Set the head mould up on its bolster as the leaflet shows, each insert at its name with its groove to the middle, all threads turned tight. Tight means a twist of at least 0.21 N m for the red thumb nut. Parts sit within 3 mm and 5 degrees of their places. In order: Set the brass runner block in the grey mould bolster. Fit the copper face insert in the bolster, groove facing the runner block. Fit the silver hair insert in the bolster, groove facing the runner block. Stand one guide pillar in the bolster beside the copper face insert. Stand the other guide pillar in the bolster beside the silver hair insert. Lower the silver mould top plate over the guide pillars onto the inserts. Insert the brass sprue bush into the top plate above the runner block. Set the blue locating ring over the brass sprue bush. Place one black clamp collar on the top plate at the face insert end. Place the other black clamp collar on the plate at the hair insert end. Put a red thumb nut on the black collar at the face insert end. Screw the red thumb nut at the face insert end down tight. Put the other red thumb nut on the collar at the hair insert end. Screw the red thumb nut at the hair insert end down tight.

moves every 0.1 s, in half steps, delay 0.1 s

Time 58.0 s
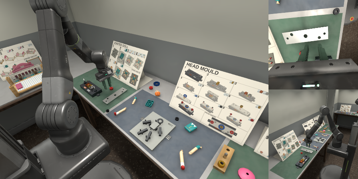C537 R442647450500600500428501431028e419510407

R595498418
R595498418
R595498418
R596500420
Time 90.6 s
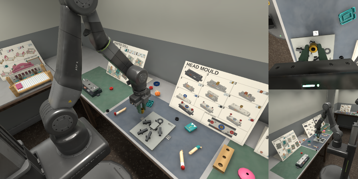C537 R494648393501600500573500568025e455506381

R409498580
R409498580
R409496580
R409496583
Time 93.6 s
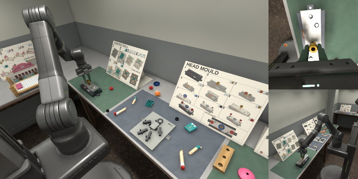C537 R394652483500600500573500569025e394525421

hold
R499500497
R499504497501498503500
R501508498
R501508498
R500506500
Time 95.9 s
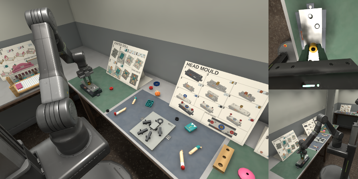C537 R394657484499600500572501569026e394527424

hold
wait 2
R503490495
R512478491502502501535
R534464480
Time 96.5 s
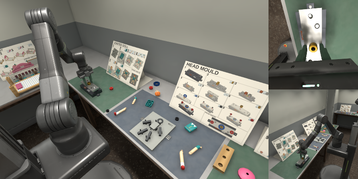C537 R394656483499600500572501569037e394527423

R557456467504502502500
R580454453505502503500
R598460446504504505500
R605464446504504505500
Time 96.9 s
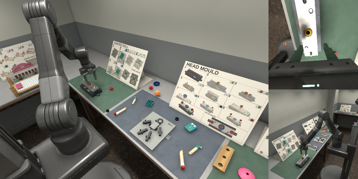C537 R406648477498600503573500568072e402518415

R607470449504502505500
R613478459506502506500
R618488471507500504500
R622494480507498504500
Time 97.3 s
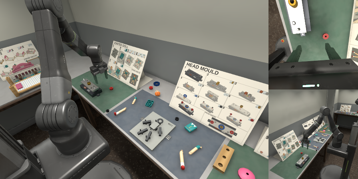C537 R430641466493599507575500567072e417510407

R622498485506498506500
R623500487506498506500
R625502488506496506500
R626500487506496506500
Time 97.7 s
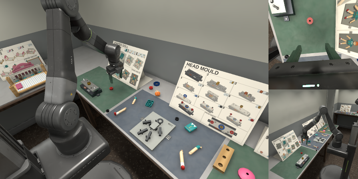C537 R458641463488599512574500568072e433511405

R623500487509498505500
R620504493509498505500
R617508502506498506500
R610518524504500505500
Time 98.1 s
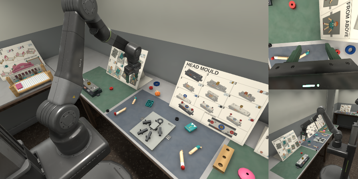C537 R485641461483597518572500570072e450517405

R604528543505500503500
R596536557507500504500
R593542564507502504500
R585544565505502503500
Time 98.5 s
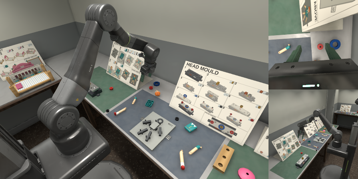C537 R509647470479595521571500570072e466531412

R573540558505502503500
R550530538
R527520522
R510508510
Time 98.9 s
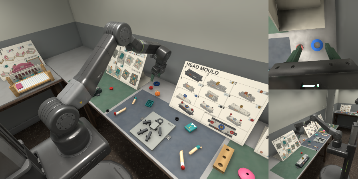C537 R526657482477594524572500569072e477550419

R503502504
R500500500
hold
hold
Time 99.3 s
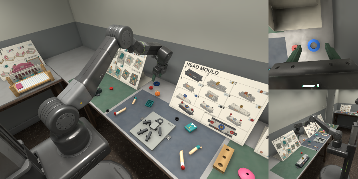C537 R527658483477594525572500569072e478552420

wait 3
R496496498
hold
R498498499
hold
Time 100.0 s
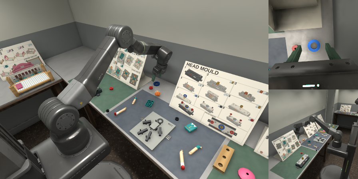C537 R527658483477594525572499569072e478552420

hold
R498514499
R501532498501500503500
R503546499
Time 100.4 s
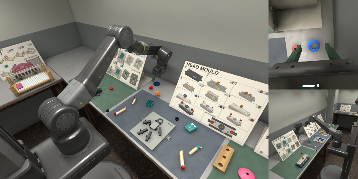C537 R527659483477594525572500569072e478553420

R503550499
R498538499
R499522497
R499508497
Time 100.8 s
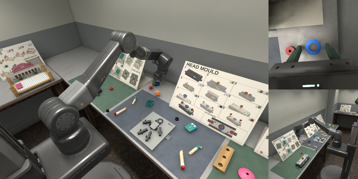C537 R527669484476594525572500569072e481560422

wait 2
R498498499500500500460
R498498499500500500460
R498498499500500500460
hold
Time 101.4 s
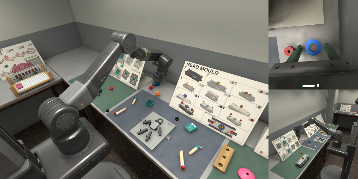C537 R527671483476594525572500569072e481560423

hold
R501498498501500498460
R501498498501500498490
R498498499500500500490
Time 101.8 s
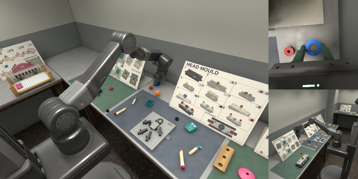C537 R528670483477594525572500569048e481560423

R498500499500500500490
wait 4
R494486494
R489470487
R476446473500502500500
R463430459
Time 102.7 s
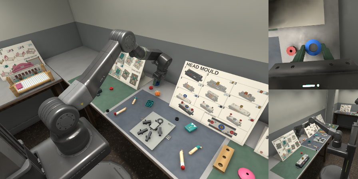C537 R526668482477594525572500569048e480557422

R452420446500502500500
R442420439
R434424441
R427436451498502499500
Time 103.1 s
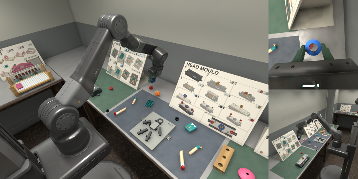C537 R516651471477594526574499567048e472536413

R412460470
R398482487499500502500
R388496500
R383504505
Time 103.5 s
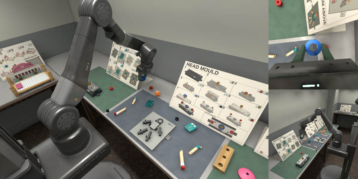C537 R497642464478594525574499567048e459522406

R381506506
R383506507
R383506507
R383506509
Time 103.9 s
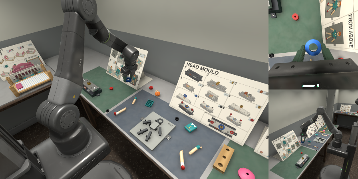C537 R471644466478594525574500567048e445516407

R385506515
R384504521
R385502526
R386502529502498501500
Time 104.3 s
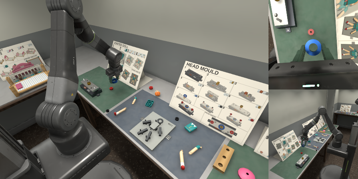C537 R445645470478594525574500567048e431513409

R386502529
R386502529
R388502530500498500500
R391502529
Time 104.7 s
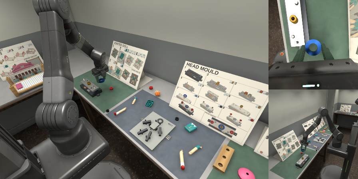C537 R420646477477594525574500567048e417514411

R399506527502498501500
R413510521501498503500
R445512513
R474512506
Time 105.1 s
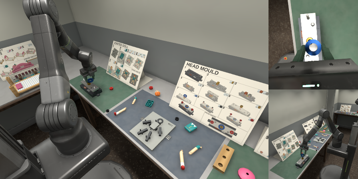C537 R397648483477594525573500569048e404517414

R490506501
hold
R501498498
hold
hold
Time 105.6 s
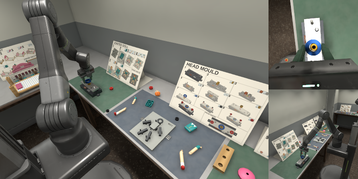C537 R393650484476594525573500569048e402518416

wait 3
R502500496
hold
R501498498
hold
R501498498
R501502498
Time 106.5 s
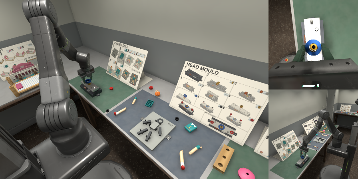C537 R394650484476594525573500569048e402518416

R501506498
R501508498
R501508498
R501508498
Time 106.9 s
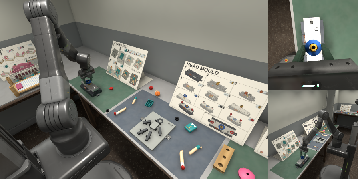C537 R394652484476594525573500569048e402519417

R501508498501498498500
R501508498
R501508498
R501508498
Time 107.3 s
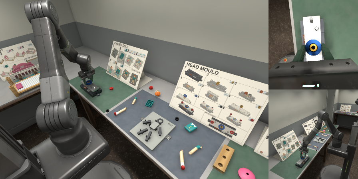C537 R394654484477594525572499569048e402520418

R501508498
R501508498
R499508497
hold
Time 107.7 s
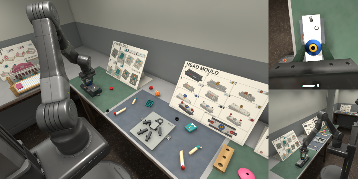C537 R394656484477594525572499569048e401522420

hold
R501500498
hold
R501500498500500500512
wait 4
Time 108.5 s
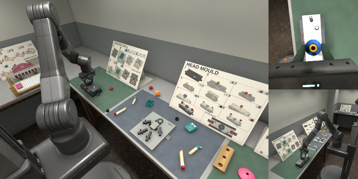C537 R394657484476594525572500569055e402522420

hold
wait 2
R504488493500502500500
R510478485498504499500
R526470462494510494500
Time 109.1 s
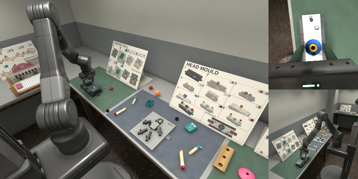C537 R394656484477594525573500569060e402521419

R540468435488518489484
R552474412481528485500
R561486397475536484500
R566496392471536482500
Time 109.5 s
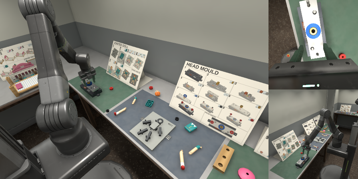C537 R402650471487597519581500558055e403514411

R567502391472534485500
R569510394478528490500
R572516398483520493500
R572522401489516496500
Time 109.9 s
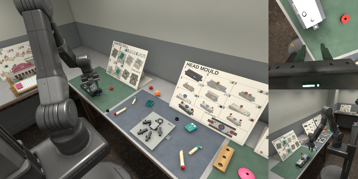C537 R417650447499600501593500536044e407509405

R571526404493512496500
R566526413493510496500
R557524424492508498500
R539520446496506500500
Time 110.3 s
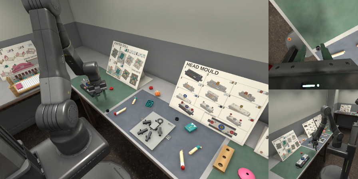C537 R432656427502600494596500526044e415509405

R521516470498504499500
R509508487
R504504493
hold
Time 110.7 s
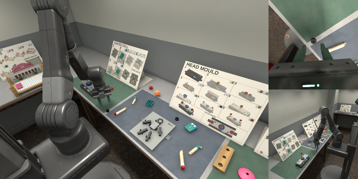C537 R438659419502600492597500523044e420511408

hold
hold
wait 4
R501514498
R502530496
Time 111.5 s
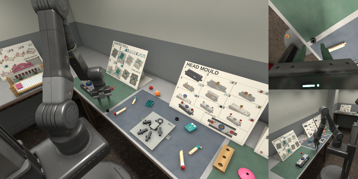C537 R438659419502600492597500523044e420512408

R502544496
R500548496
R499536497
R501520498
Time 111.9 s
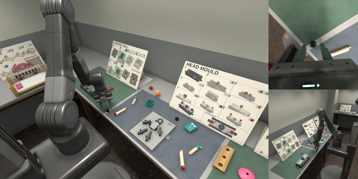C537 R439668418502600492597500523044e421519418

hold
hold
R499500497500500500460
R499500497500500500460
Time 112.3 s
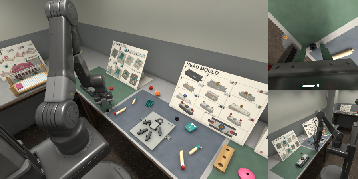C537 R439671418502600492597500523044e421522421

R501498498500500500460
hold
hold
R498500499500500500477
